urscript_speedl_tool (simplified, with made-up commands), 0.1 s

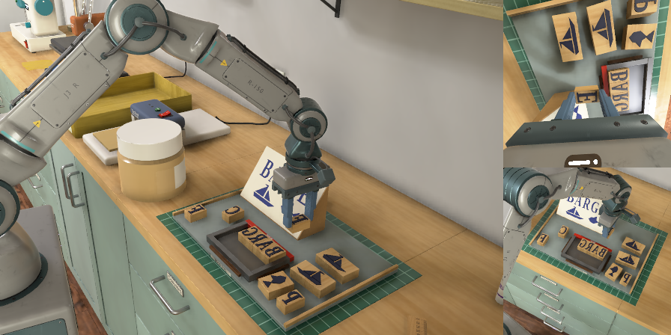R 108 593 891, 0 100 1, -87 0 -50, 44. Base. Camera 1561, 1 47 88, 100 -2 0

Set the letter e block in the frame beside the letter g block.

speedl(in_tool([-0.151, 0.167, -0.001, -0.04, 0.02, -0.19]), a=5)
rq_move(168)
set_base([0.000, 0.000, 0.00])
